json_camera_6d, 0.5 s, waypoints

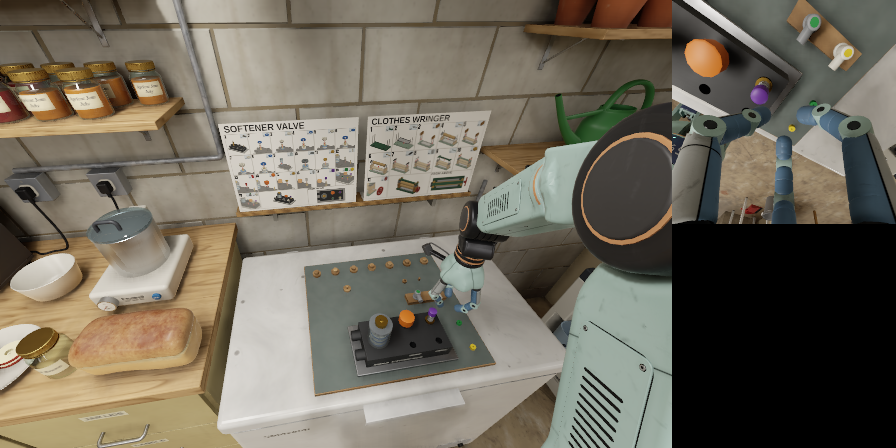R 282 190 658, 0 78 63, 97 -15 18, 31, tips 0 -23 147, 20 12 147, -20 12 147. Base. Camera 704, 0 -78 -63
{"arm": {"position": [0.282, 0.190, 0.658], "rotation": [-0.237, -0.611, 0.756, 0.972, -0.149, 0.184], "gripper": 0.031, "thumb": [0.000, -0.023, 0.147], "index": [0.020, 0.012, 0.147], "middle": [-0.020, 0.012, 0.147]}, "base": [0.000, 0.000, 0.000]}

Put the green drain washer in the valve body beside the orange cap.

{"arm": {"position": [0.281, 0.190, 0.658], "rotation": [-0.237, -0.611, 0.755, 0.971, -0.150, 0.184], "gripper": 0.142, "thumb": [0.000, -0.082, 0.146], "index": [0.071, 0.041, 0.146], "middle": [-0.071, 0.041, 0.147]}, "base": [0.000, 0.000, 0.000]}
